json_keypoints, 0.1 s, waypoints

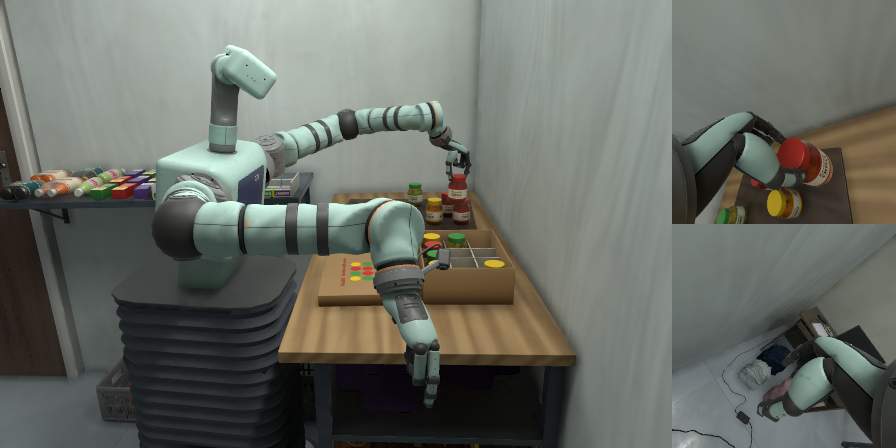R 530 -584 143, 0 0 -100, 33 -94 -1, 38, tips 12 5 104, 13 73 105, 5 37 62. L 613 362 193, 0 0 -100, -80 -60 0, 23, tips 13 -15 105, 13 -65 105, 5 -37 54. Base. Camera 543 -1170 546, -18 93 -31, 98 17 -4
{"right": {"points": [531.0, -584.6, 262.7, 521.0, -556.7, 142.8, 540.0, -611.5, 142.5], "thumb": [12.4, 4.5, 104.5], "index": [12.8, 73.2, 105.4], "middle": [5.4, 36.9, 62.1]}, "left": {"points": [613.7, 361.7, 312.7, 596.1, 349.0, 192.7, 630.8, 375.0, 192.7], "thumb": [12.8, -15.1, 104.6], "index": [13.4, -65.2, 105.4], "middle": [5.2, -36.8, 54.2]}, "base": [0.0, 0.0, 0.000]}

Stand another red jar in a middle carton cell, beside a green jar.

{"right": {"points": [531.2, -585.1, 262.3, 520.9, -556.8, 142.5, 540.9, -611.8, 142.1], "thumb": [12.4, 4.9, 104.5], "index": [12.8, 72.6, 105.4], "middle": [5.4, 37.0, 61.7]}, "left": {"points": [613.9, 284.4, 311.0, 601.9, 275.9, 191.0, 625.3, 293.4, 191.0], "thumb": [14.2, -34.4, 100.6], "index": [15.1, -45.7, 101.4], "middle": [5.2, -37.8, 53.2]}, "base": [0.0, 0.0, -0.001]}
